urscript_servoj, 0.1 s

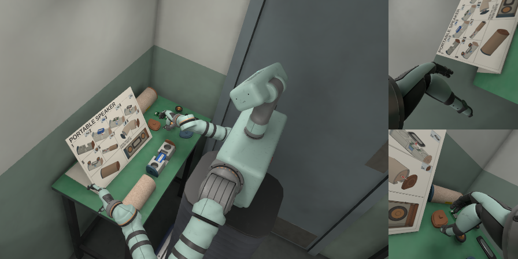R joints 2 18 -23 117 -2 -92 102, 440 -240 106, 40 1 -91, 69 -66 30, 43, tips 13 11 104, 18 67 105, 3 68 105. L joints -3 60 -27 119 -10 -31 59, 435 299 134, 61 8 -79, -73 45 -51, 81, tips 13 10 103, 18 -89 104, 3 -89 105. Torso joints 356. Base. Camera -11 800 1263, 18 -67 -72, -89 -43 18
servoj([0.0405, 0.3221, -0.4046, 2.0423, -0.0294, -1.5978, 1.7871]) # right
rq_move(118) # right
set_thumb([0.013, 0.011, 0.104]) # right
set_index([0.018, 0.067, 0.105]) # right
set_middle([0.003, 0.068, 0.105]) # right
servoj([-0.0462, 1.0409, -0.4715, 2.0801, -0.1681, -0.5425, 1.0262]) # left
rq_move(0) # left
set_thumb([0.013, 0.010, 0.103]) # left
set_index([0.018, -0.089, 0.104]) # left
set_middle([0.003, -0.089, 0.105]) # left
set_torso([0.356])
set_base([0.000, 0.000, 0.0000])

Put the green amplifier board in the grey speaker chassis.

servoj([0.1209, 0.2327, -0.2443, 1.9095, -0.0098, -1.6928, 1.8570]) # right
rq_move(117) # right
set_index([0.018, 0.068, 0.105]) # right
set_middle([0.004, 0.068, 0.105]) # right
servoj([-0.0457, 1.0415, -0.4714, 2.0807, -0.1673, -0.5432, 1.0264]) # left
